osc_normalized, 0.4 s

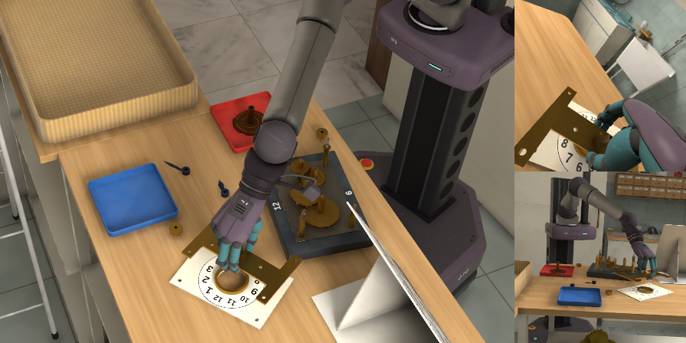R 793 133 67, 0 0 -100, 99 17 0, 37, tips 15 19 124, 24 71 125, 7 72 125, -10 42 56, -22 42 51. Camera 1489 802 1363, -50 -46 -74, -71 70 4

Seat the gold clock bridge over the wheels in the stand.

[-0.491, -0.054, 0.277, 0.002, 0.004, -0.424, 0.53, 0.000, 0.000, 0.000, 0.000, 0.000, 0.000, 0.000, 0.000, 0.000, 0.000, 0.000, 0.000, 0.000, 0.000, 0.000]
